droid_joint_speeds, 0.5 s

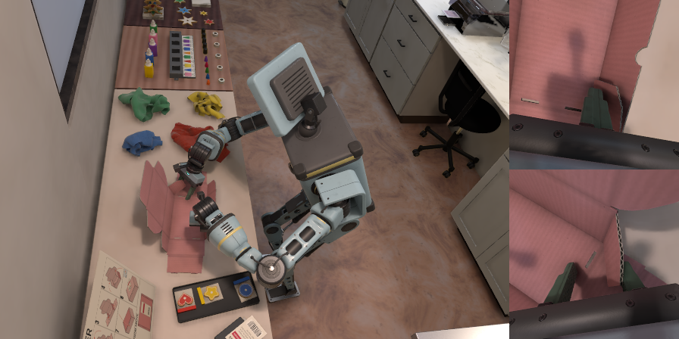R joints 74 21 -49 102 40 -91 22, 559 -73 18, 36 23 -90, 54 -84 0, 56. L joints 97 37 -73 100 84 -85 -40, 499 120 37, -5 -27 -96, -98 18 0, 0. Torso joints 392. Base. Camera 673 952 1382, -25 -61 -75, -97 23 13

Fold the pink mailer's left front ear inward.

[0.00, 0.00, 0.00, 0.00, 0.00, 0.00, 0.00, 0.49, 0.14, -0.08, 0.11, -0.74, 0.13, -0.13, -0.64, 0.54, 0.000, 0.000, 0.000, 0.000]
